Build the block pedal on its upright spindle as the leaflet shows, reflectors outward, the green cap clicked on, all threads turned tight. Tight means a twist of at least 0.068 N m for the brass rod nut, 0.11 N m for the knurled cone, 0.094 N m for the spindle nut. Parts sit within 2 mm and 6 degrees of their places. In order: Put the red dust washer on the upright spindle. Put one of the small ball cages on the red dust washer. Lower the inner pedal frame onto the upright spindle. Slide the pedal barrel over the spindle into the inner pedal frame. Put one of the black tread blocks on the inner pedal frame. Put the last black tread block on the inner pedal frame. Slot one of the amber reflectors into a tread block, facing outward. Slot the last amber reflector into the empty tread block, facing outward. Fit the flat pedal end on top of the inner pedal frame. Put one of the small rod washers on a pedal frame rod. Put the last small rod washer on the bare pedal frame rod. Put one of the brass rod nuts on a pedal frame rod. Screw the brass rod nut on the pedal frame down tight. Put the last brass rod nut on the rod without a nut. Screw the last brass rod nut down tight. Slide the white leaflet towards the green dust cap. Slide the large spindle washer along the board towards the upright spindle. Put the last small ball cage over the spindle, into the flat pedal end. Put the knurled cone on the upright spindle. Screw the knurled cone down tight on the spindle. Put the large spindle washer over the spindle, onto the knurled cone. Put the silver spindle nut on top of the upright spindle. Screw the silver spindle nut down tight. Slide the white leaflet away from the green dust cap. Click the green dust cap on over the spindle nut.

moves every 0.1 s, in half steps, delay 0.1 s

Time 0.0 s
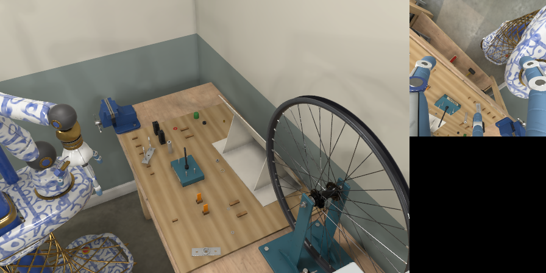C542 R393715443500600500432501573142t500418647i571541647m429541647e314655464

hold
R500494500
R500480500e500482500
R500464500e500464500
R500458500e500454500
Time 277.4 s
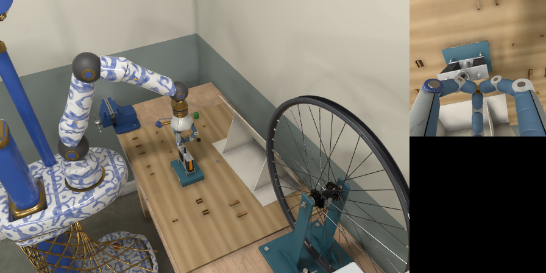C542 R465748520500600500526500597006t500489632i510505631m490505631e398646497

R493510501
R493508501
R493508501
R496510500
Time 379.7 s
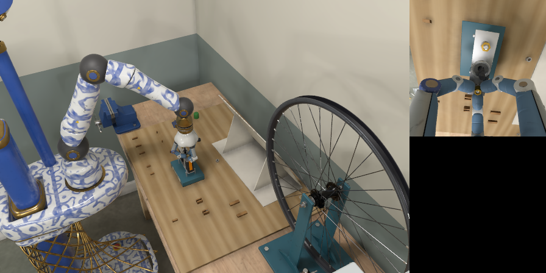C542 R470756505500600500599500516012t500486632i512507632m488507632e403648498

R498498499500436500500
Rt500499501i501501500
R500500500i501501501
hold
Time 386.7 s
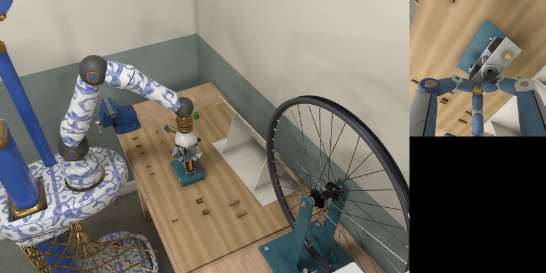C542 R470756505500600500586500551014t500485632i513508632m487507633e403648496

hold
R499502502500502500500t500505500i496497500m504497500
R499502502500506500500
R500500500500508500500t500505500m505497500
R500500500500514500500t500499500i496498500m500500499
R500500500500546500500t500501498i498499498m503498497
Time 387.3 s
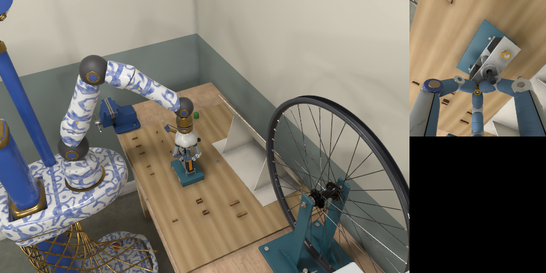C542 R470756505500600500588500548007t500489633i510506633m489506634e403648496

R500500500498580499500t500503497i495498496m506497495
R500500500498600499500i495498496m506496496
R498500499500604500500t500504498i495498496m506496496
R498498499500604500500t500505498i494497496m506495496
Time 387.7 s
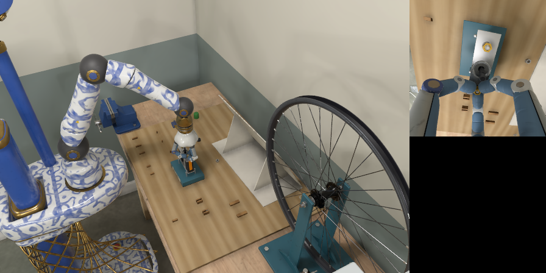C542 R470756505500600500600500491006t500489632i509505632m490506632e403648499

R498498499500596500500m506495495
R500498500500560500500t500504497i493497495
R500500500500524500500
Rt500503497i494498496m505496496
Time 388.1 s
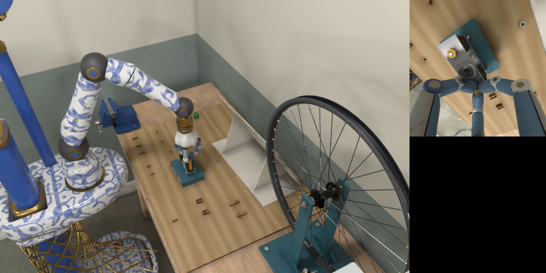C542 R470756505499600500580501440006t500489632i509505632m491506632e403648501

Rt500502498i496498497m504497497
Rt500502499i497499498m503497498
R498498499500496500500t500501500i499499500m501499500
R498498499500486500500t500499500i500501500m499500500
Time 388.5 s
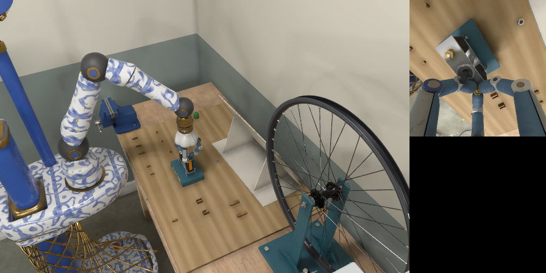C542 R470756505500600500580501440006t500489632i509505632m490506632e403648501

R500500500500452500500i501501500m499501500
R500500500500416500500t500498499i501501499m498501499
R500500500500398500500t500498499i502501499
R500500500500394500500t500498500
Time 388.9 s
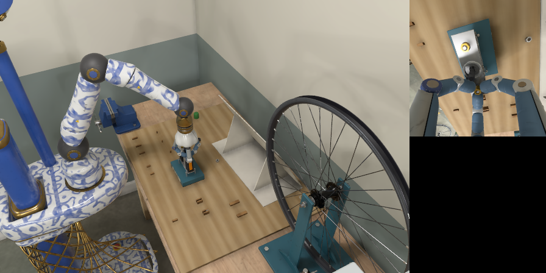C542 R470756505500600500598500478010t500487632i511507632m488507632e403648500

R500500500502394501500m499501500
R500500500502402501500
R500500500500438500500
R499498502500476500500i501500500
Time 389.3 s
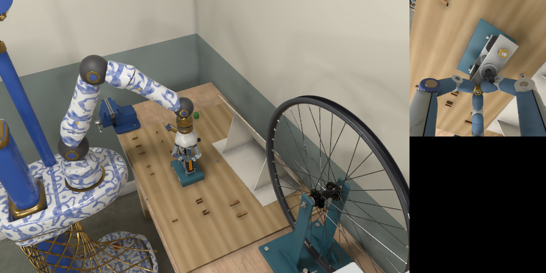C542 R470756505500600500588500547013t500486632i512507631m487507632e403648496

Ri501500501
hold
hold
R499500497500504500500t500502501i499499501m502499500
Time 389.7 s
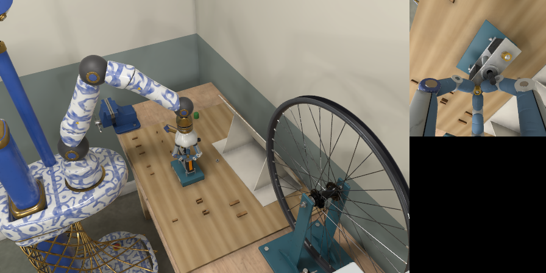C542 R470756505500600500586500551013t500485632i512507632m487508632e403648496

R499502497500506500500t500504501i497498501m504498500
R501502498500506500500t500504501i496498501
R500500500500514500500t500505500i496498500m504497500
R500500500500546500500t500500499i499500499m501499499
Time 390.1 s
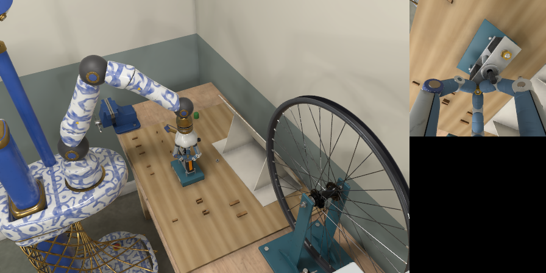C542 R470756505500600500588500548008t500489633i510506633m490506633e403648496

R500500500498582499500t500502498i497498497m503498497
R500500500498600499500t500504496i494497495m506496495
R500500500500604500500i493496495m507496495
R500500500500604500500t500505497
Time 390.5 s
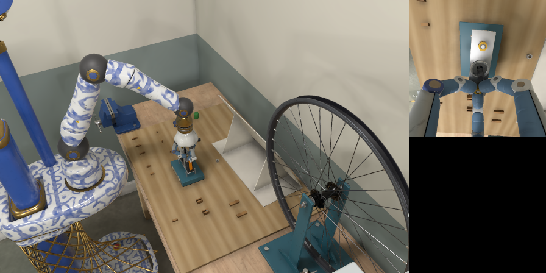C542 R470756505500600500600500491006t500489632i510505632m491506632e403648498

R500498500500596500500i493497496
R500498500500562500500
hold
Rt500503498i494498497m504496497
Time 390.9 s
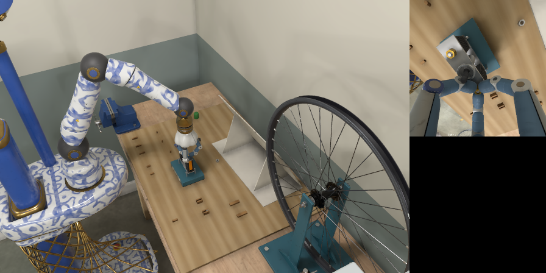C542 R470756505499600500580501440006t500490632i510505632m491506632e403648501

Ri495499497m503497497
Rt500502499i496499498m502498498
R500500500500498500500t500501499i499499499m501499499
R500500500500488500500t500499500i501500500m500501500
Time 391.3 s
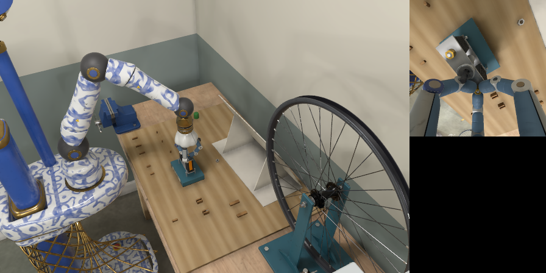C542 R470756505500600500580501440006t500489632i510505632m490506632e403648501

R500500500500452500500t500499500m500501500
R500500500500416500500t500498500i502501500m499501500
R500500500500398500500t500497500i502501500m498501500
R500500500500394500500i502501499m498501499
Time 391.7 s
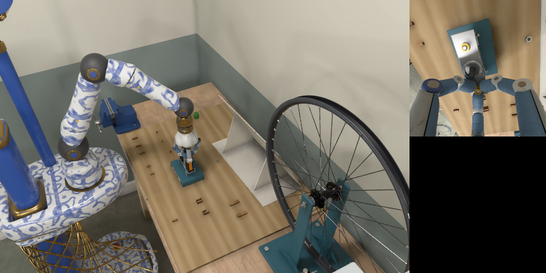C542 R470756505500600500597500478010t500487633i512506633m489507633e403648500

R500500500500394500500
R500498500502402501500i501501500
R500498500502436501500m499500501
hold
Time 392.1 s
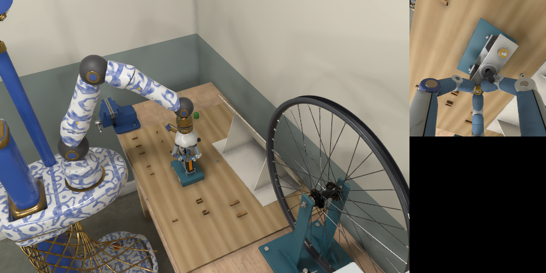C542 R470756505500600500587500550014t500485633i513507632m487508632e403648496

hold
hold
R498500499500504500500t500505500i496498501m504498500
R498500499500506500500
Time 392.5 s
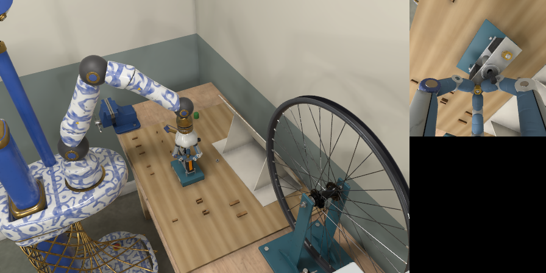C542 R470756505500600500586500551013t500486633i512507632m487507633e403648496

R500500500500506500500t500505500m505497500
R500500500500514500500t500500499i500499500m501500500
R500500500498546499500t500501498i497498497m503498497
R500500500498582499500t500504497i494497495m505497495
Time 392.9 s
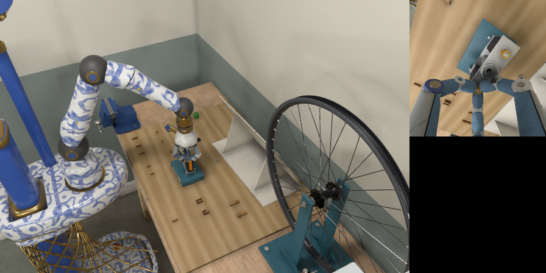C542 R470756505500600500593500536008t500489632i511505633m490506633e403648497

R500500500500600500500t500505496i492497494m507495494
R500500500500604500500t500505497i493497495
R500498500500604500500i493497496m506496496
R500498500500596500500
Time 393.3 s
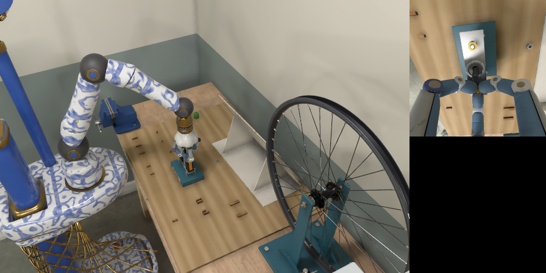C542 R470756505500600500593500463006t500490632i510505632m491506632e403648500

R500498500500560500500
R500500500500524500500
Rt500503498i495498497m504496497
Rt500503499m503497498
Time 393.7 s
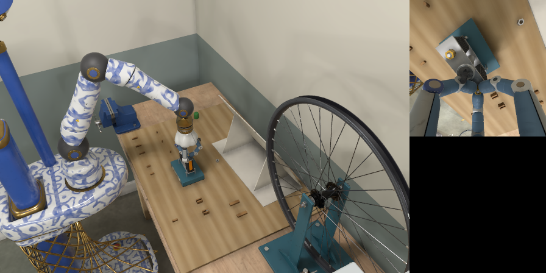C542 R470756505500600500579501439006t500490632i509505632m491506632e403648501

R498498499500498500500t500502499i497499498m503498498
R498498499500496500500t500501499i499499499m501499499
R500500500500488500500t500500499i501500500m500501500
R500500500500452500500t500499500i501500500m499501500
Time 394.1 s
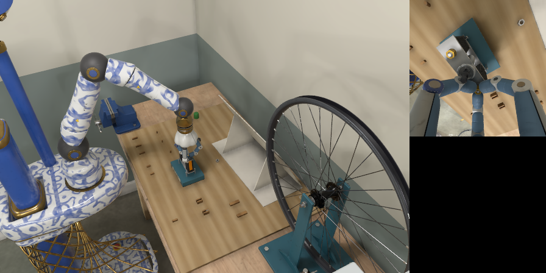C542 R470756505500600500581500441007t500489632i510505632m490506632e403648501

R500500500500416500500t500498500i501501500m499501500
R500500500500398500500t500497500i502501500m498501500
R500500500500394500500m498501499
R500500500500394500500
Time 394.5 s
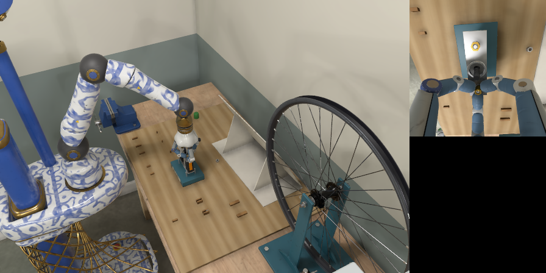C542 R470756505500600500600500497012t500487632i512507632m488507633e403648499

R500500500502402501500
R500498500502436501500t500499500i501501500
Rm500500501
hold
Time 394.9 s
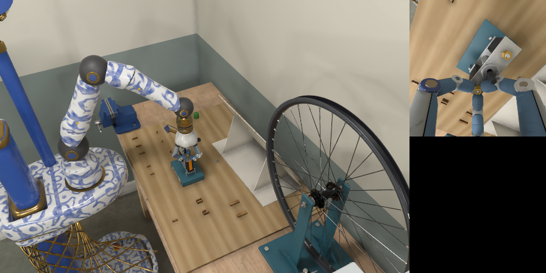C542 R470756505500600500586500551014t500485632i512507632m487508632e403648496

hold
hold
R500500500498502499500t500501501i500499501m501499500
R500500500498506499500t500504501i497498501m504497500
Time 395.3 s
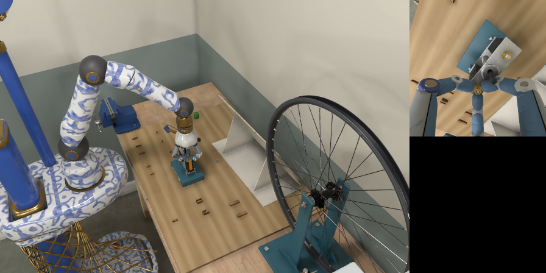C542 R470756505500600500586500551014t500485632i513508632m487508633e403648496

R498500499500508500500i496498501
R498502499500514500500t500505500i496498500m505498500
R500500500500546500500t500505500m500500499
R500500500500582500500t500501499i498498498m502498498
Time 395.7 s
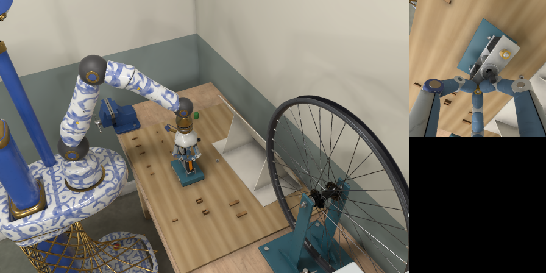C542 R470756505500600500591500542007t500489633i510506633m490506633e403648496

R500500500500600500500t500502497i495497496m505496496
R500500500500602500500t500504496i492496494m508494494
R500500500500602500500t500505496
R500500500498596499500m507496495
